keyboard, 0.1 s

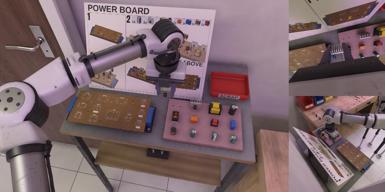R 33 588 448, 0 100 0, 98 0 -19, 33. Camera 675, -5 80 59, 100 6 0

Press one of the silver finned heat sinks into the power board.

> a22 r1 w2 x10
